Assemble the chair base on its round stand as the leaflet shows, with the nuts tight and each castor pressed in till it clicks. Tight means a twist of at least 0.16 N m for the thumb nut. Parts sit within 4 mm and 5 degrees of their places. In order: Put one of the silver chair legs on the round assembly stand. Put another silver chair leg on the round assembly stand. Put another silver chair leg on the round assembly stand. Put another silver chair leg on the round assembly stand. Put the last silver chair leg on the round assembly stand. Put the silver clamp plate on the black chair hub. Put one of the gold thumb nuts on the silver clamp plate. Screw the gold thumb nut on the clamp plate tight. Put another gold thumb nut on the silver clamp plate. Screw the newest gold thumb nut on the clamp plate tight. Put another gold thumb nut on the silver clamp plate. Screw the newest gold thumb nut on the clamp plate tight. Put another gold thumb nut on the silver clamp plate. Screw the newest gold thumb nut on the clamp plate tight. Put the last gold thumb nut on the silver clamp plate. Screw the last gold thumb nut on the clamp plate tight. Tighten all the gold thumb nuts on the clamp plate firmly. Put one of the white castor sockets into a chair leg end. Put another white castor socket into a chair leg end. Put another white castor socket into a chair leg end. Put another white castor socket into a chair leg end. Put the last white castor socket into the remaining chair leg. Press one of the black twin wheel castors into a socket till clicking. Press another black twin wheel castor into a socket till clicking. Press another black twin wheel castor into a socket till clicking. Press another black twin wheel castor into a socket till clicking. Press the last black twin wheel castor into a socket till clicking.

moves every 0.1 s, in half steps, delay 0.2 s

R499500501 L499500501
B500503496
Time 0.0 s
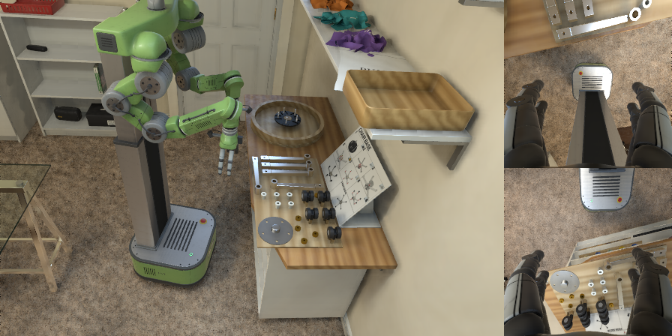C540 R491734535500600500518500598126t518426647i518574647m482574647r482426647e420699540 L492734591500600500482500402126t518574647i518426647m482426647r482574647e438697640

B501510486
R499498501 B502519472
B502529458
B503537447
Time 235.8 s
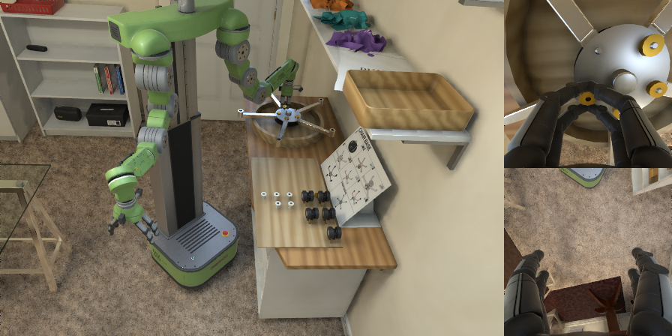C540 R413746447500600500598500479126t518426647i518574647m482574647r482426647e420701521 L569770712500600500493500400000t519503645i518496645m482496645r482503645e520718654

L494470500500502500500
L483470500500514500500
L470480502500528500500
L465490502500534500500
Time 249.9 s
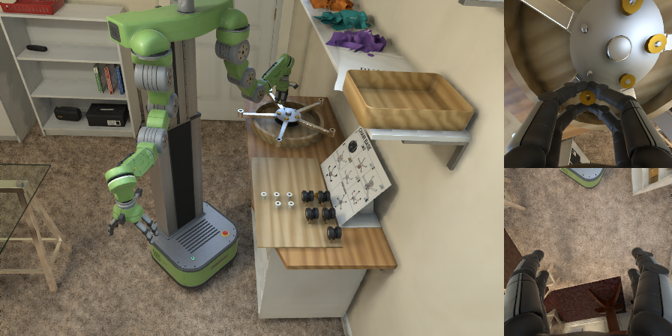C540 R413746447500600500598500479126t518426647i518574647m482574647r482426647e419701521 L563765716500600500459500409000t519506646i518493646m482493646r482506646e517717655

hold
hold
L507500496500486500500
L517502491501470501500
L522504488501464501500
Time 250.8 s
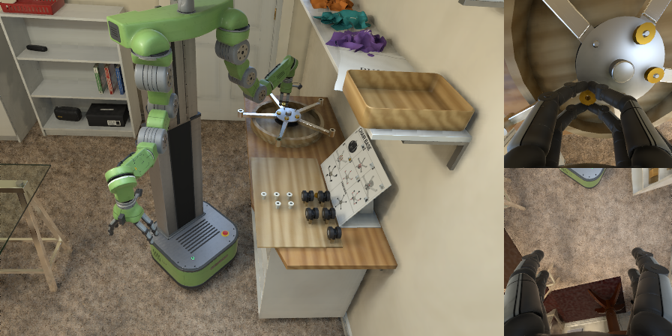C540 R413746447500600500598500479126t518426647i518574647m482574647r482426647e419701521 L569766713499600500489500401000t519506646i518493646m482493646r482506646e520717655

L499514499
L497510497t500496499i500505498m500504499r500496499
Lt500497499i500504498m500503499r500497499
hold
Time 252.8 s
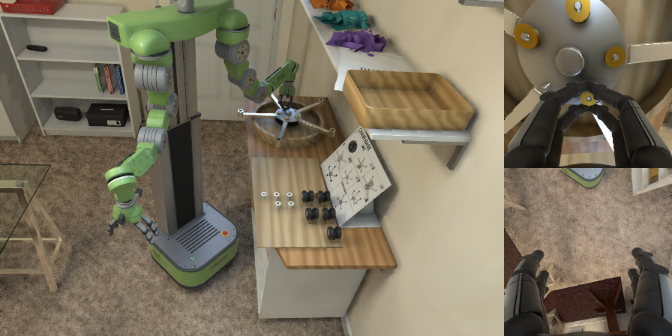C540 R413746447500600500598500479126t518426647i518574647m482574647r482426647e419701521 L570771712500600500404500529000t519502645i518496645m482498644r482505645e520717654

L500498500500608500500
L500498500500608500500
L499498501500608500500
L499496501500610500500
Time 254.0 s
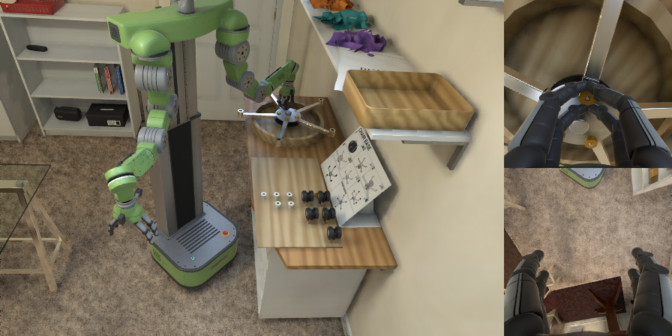C540 R413746447500600500598500479126t518426647i518574647m482574647r482426647e420701521 L570771712499600500593500537000t519501644i518494646m482497645r482504645e520715654

L497498500499610499500
L499498501499610499500
L500498500500608500500
L500498500500608500500
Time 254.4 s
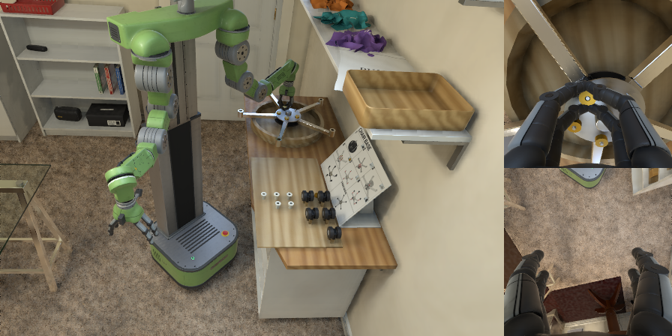C540 R413746447500600500598500479126t518426647i518574647m482574647r482426647e420701521 L570771712500600500590500457000t519501644i518494646m482497644r482504645e520714654

L499498501500602500500
L499496501500564500500
hold
L500498500
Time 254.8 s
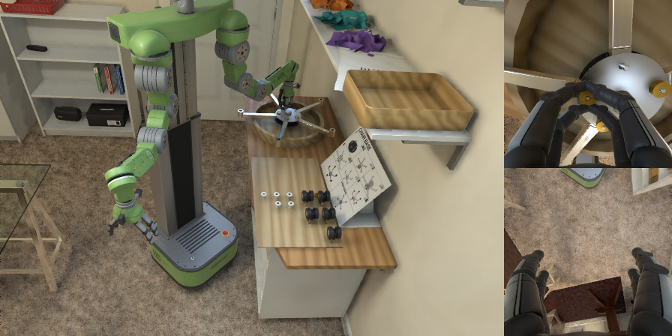C540 R413746447500600500598500479126t518426647i518574647m482574647r482426647e420701521 L569771712499600500543501410000t519502645i518495646m482498644r482504645e520713654

L500498500499500499500
hold
hold
L500496500500508500500
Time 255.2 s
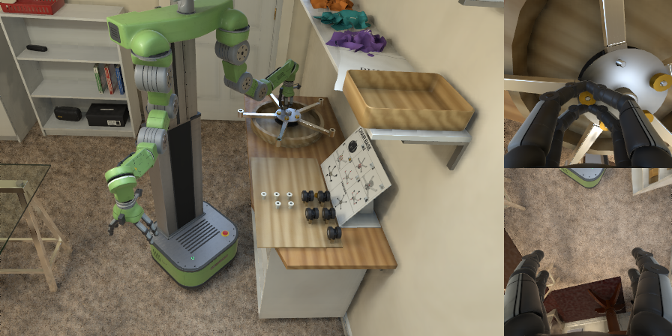C540 R413746447500600500598500479126t518426647i518574647m482574647r482426647e420701521 L569771712500600500542500409000t519502645i518495646m482497644r482504645e520713654

L500494500500512500500t500498499i500507496m500504498r500494497
L500494500500502500500t500505501i500499499m500496501r500502500
L500492500500482500500t500510502i500494501m500491502r500507502
L500492500500442500500t499510502i500492501m500490502r500508502
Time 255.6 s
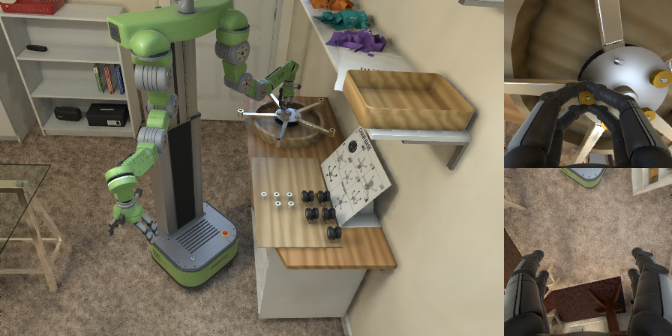C540 R413746447500600500598500479126t518426647i518574647m482574647r482426647e420701521 L569771712500600500538500407000t519502645i518495645m482497645r482504645e520713654

L500494500501404501500t499507501i500493501m500491501r500508501
L497498500501388501500i500497501m500495501r500506501
L497500500500386500500t500501500i500499500m500499500r500502500
L497500500500386500500t500499500m500501500r500499500
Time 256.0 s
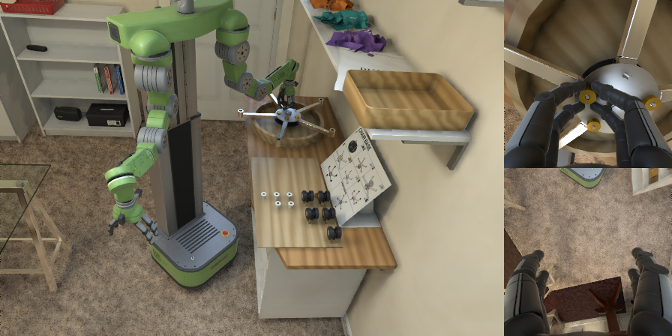C540 R413746447500600500598500479126t518426647i518574647m482574647r482426647e419701521 L570770712499600500584501446009t518513647i518488647m482487646r482513647e520714654

L499500499500386500500m500502500
L499500499501386499500
L499498499500386500500
L497498500500386500500
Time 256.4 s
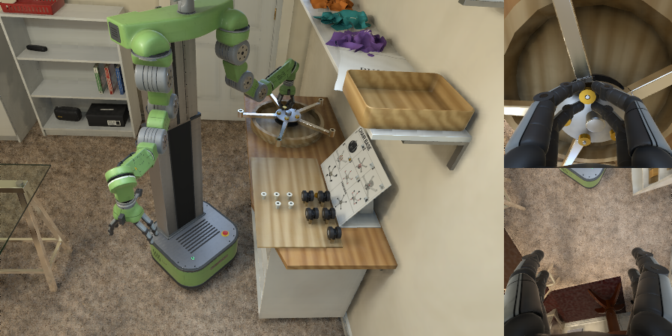C540 R413746447500600500598500479126t518426647i518574647m482574647r482426647e420701521 L570770712500600500596500529008t518512647i518488646m482488647r482512647e520715654

L499498501501386501500
L499500499500386500500
L500498500500386500500
L497500500500386500500
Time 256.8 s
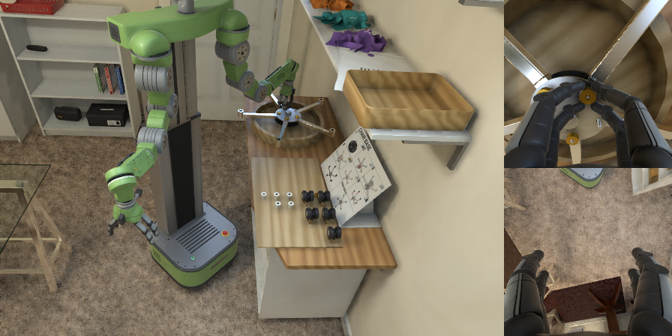C540 R413746447500600500598500479126t518426647i518574647m482574647r482426647e420701521 L570770712500600500530500595008t518512646i518488646m482488647r482512647e520716654

L499498499500386500500
L499498499500386500500
L499498501500386500500
L499500501500386500500
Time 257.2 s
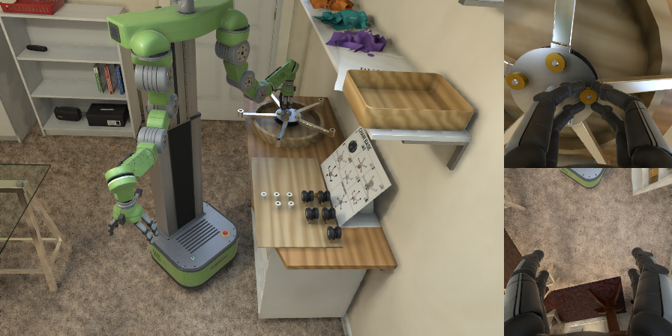C540 R413746447500600500598500479126t518426647i518574647m482574647r482426647e420701521 L570770712500600500456500590008t518512647i518488646m482488647r482512647e520716654

L499498501500386500500
L499498499500386500500
L499498499500386500500
L499500499500386500500
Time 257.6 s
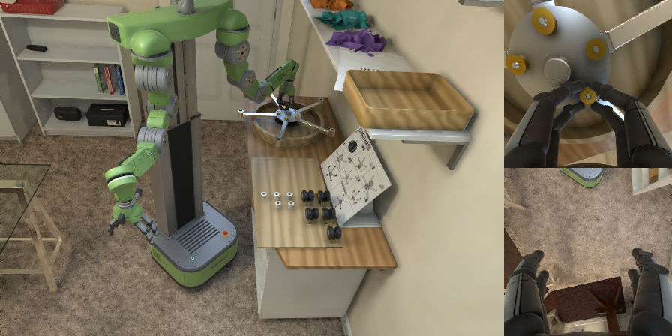C540 R413746447500600500598500479126t518426647i518574647m482574647r482426647e420701521 L570770712500600500403500525008t518512647i518488646m482488647r482512647e520717654

L497500500500386500500
L497498500501384499500
L497498500501384499500
L500498500500386500500
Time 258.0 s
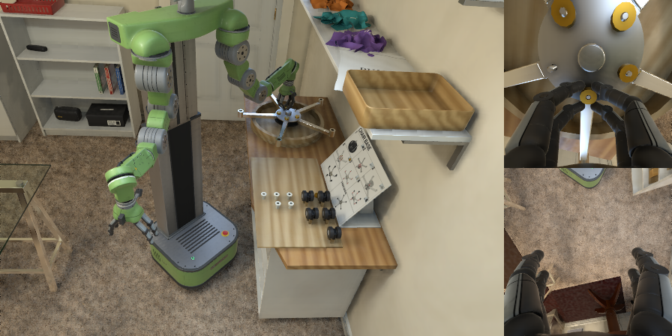C540 R413746447500600500598500479126t518426647i518574647m482574647r482426647e420701521 L570770712500600500418500442008t518512647i518488646m482488647r482512647e520717654

L500498500500394500500
L499500499500434500500
L497500500500476500500
hold
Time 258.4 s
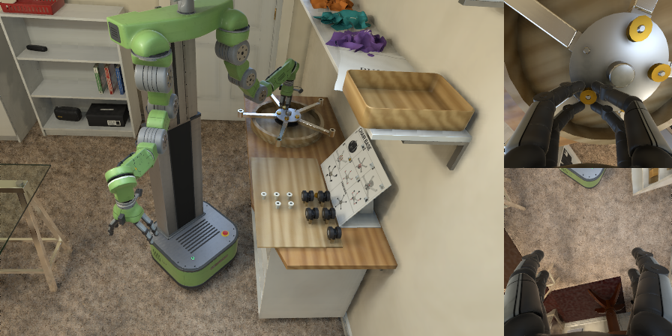C540 R413746447500600500598500479126t518426647i518574647m482574647r482426647e420701521 L570770712500600500476500403008t518512647i518488646m482488647r482512647e520717654

hold
L499502499500494500500t500497500i500502500m500503500r500497500
L499506499500486500500t500495500i500505500m500505500r500495500
L499504499500486500500t500495500m500505500r500495500
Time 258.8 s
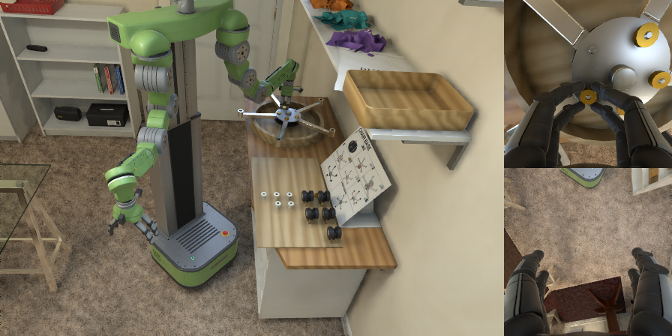C540 R413746447500600500598500479126t518426647i518574647m482574647r482426647e420701521 L570770712499600500480500402007t518511647i518488646m482488647r482512647e520717654

L499500499501488499500t500495500i500505500m500505500r500495500
L499498499501490499500i500505500m500501500r500495500
Lt500498499i500503499m500505498r500496498
L499500501500510500500t500495497i500508496m500510495r500492496
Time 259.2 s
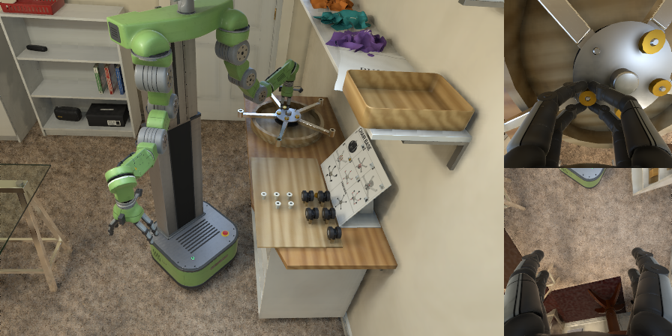C540 R413746447500600500598500479126t518426647i518574647m482574647r482426647e420701521 L570771712500600500489500401000t518506647i518492647m482492647r482507647e520718654

L499500501500530500500t500494496i500508495m500511494r500492495
L500498500500566500500t500494497m500510495r500492496
L500498500500598500500t500493497i500510496m500511496r500490496
L500496500500612500500i500508497m500508497r500492497
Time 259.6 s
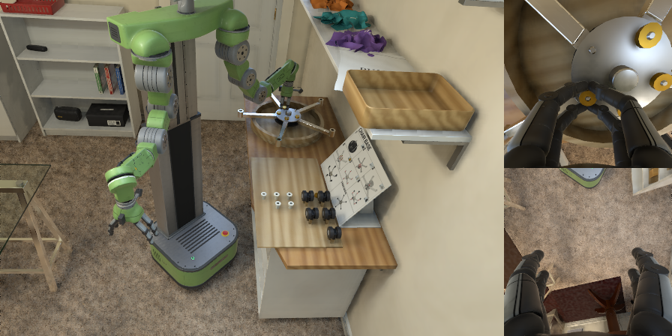C540 R413746447500600500598500479126t518426647i518574647m482574647r482426647e420701521 L569771712500600500465500407000t518504645i518495645m482496645r482505645e520718654

L500496500500614500500t500495498i500508497m500508497r500491496
L499498499500614500500t500495498i500509496m500509496r500489495
L499498499500614500500t500494497i500510495m500510495
L499498499499614501500r500488494
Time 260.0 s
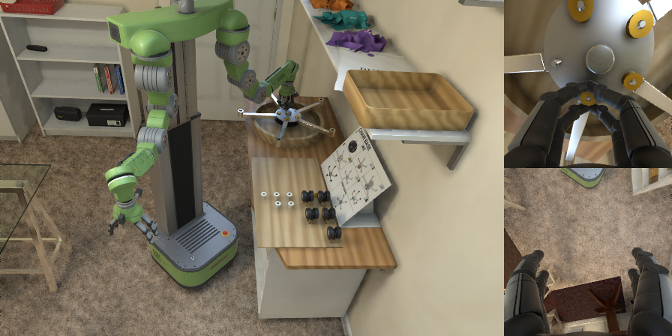C540 R413746447500600500598500479126t518426647i518574647m482574647r482426647e420701521 L570771712500600501406500465000t519503645i518496645m482498645r482505646e520717654

L499498499499616501500
L499498499499616499500
L499498499499614499500
L497496500500614500500
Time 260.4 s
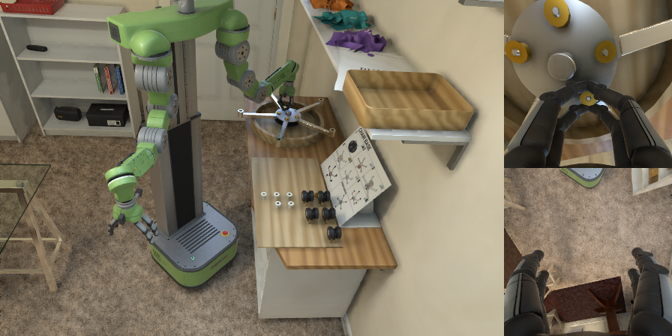C540 R413746447500600500598500479126t518426647i518574647m482574647r482426647e420701521 L570771712500600500413500549000t519502645i518496645m482498645r482505646e520717654

L497496500500616500500
L500498500500616500500e499502499
L500498500500614500500
L500496500500614500500
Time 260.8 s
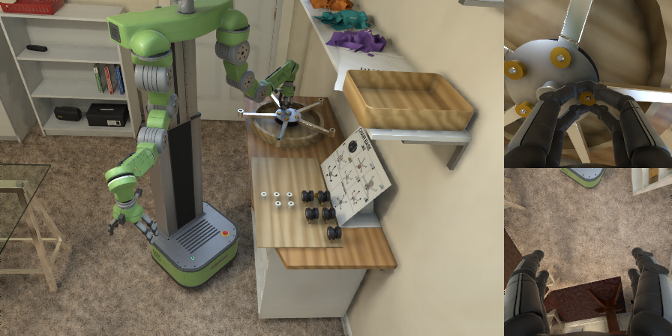C540 R413746447500600500598500479126t518426647i518574647m482574647r482426647e420702521 L570771712500600500481500598000t519502645i518495645m482498645r482505646e520716654

L500498500500614500500
L500498500501614499500
L500496500501616499500
L499498499500616500500
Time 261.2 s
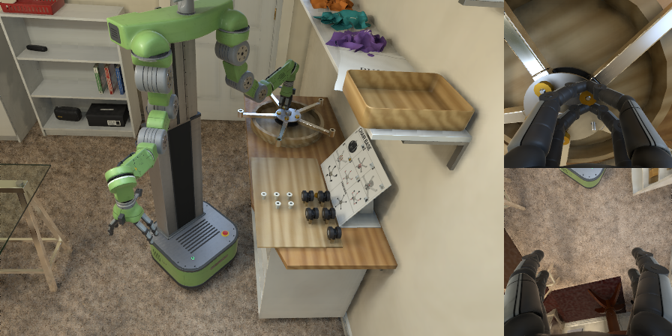C540 R413746447500600500598500479126t518426647i518574647m482574647r482426647e419702521 L570771712500600500562500578000t519502644i518494646m482498645r482505646e520716654

L500498500500616500500
L500498500500614500500
L497498500500614500500i500513494
L497498500499614499500
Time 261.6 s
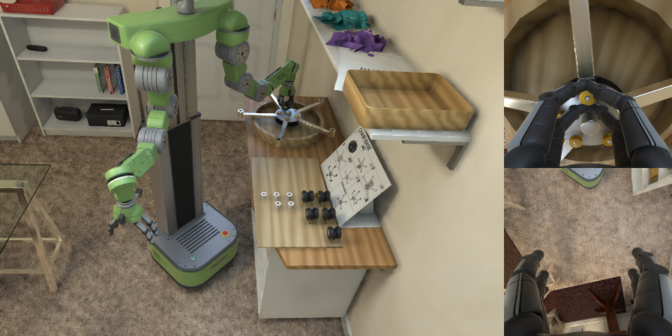C540 R413746447500600500598500479126t518426647i518574647m482574647r482426647e419702521 L570771712499600500600501503000t519502644i518493646m482498645r482505646e520714654

L500498500499616499500
L500498500500616500500
L500496500500606500500
L500496500500566500500
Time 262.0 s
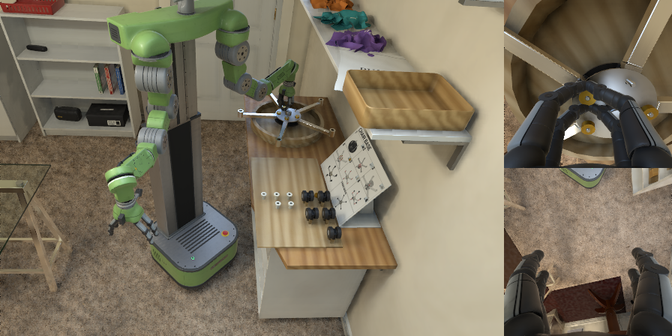C540 R413746447500600500598500479126t518426647i518574647m482574647r482426647e419702521 L569771712500600500567500425000t519502645i518494646m482498645r482505646e520713654

L500498500500524500500
hold
hold
L500496500500506500500
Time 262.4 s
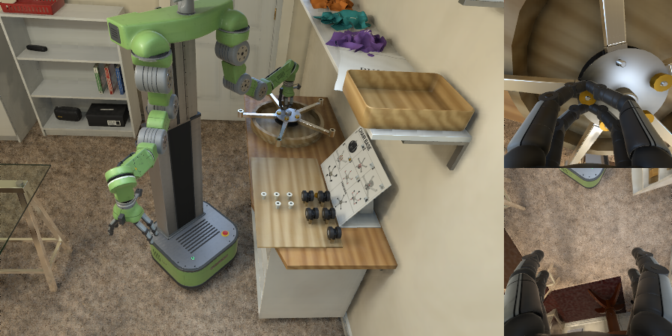C540 R413746447500600500598500479126t518426647i518574647m482574647r482426647e420702521 L569771712500600500541500409000t519502644i518494646m482498645r482505646e520712654

L500494500500512500500t499498499i500508496m500505497r500492496
L500494500500502500500t499505501i500500499m500497500r500501499
L500492500500482500500t499509502i500495501m500491502r500506501
L500490500500442500500t499510502i500493501m500490502r500508501
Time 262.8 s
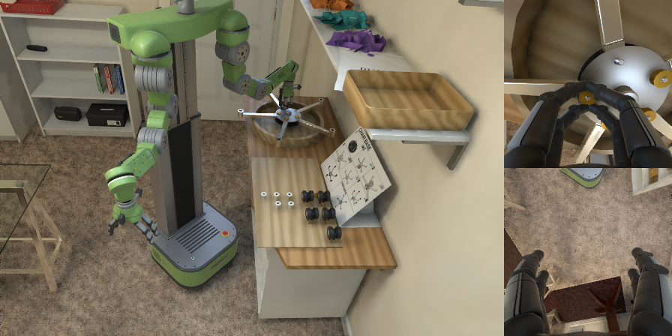C540 R413746447500600500598500479126t518426647i518574647m482574647r482426647e419702521 L569771712499600500538500407000t519502645i518494646m482497645r482505646e520712654

L499494499501404499500t500508501i500493500m500491501r500508501
L497500500500388500500t500503500i500497500m500494500r500504500
L497500500500386500500m500498500r500501500
L499500501500386500500t500499500m500501500
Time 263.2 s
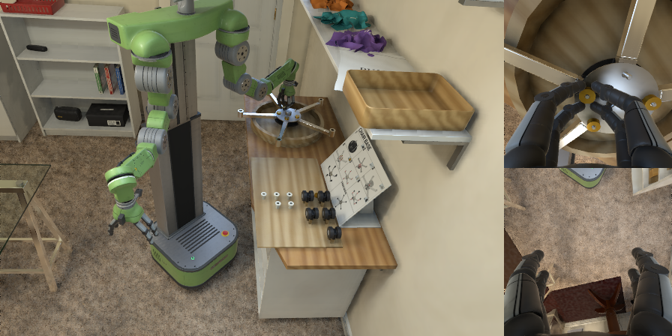C540 R413746447500600500598500479126t518426647i518574647m482574647r482426647e419702521 L570770712500600500584500446010t518513646i518487646m482487646r482513646e520713654

L499500499500386500500
L499498499500384500500
L499498499500386500500
L497498500500386500500
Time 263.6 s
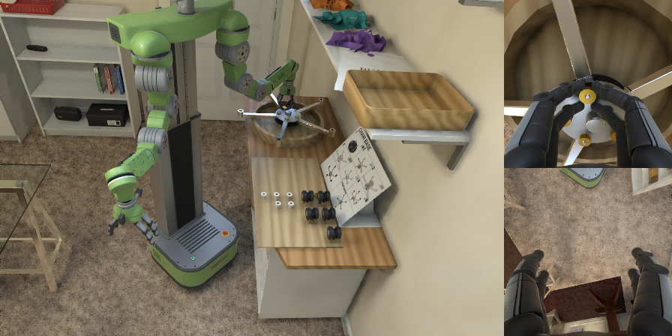C540 R413746447500600500598500479126t518426647i518574647m482574647r482426647e420702521 L570770712500600500596500529009t518512646i518487647m482488646r482513646e520714654

L497500500500386500500
L497500500500386500500
L499498501500386500500
L500498500500386500500
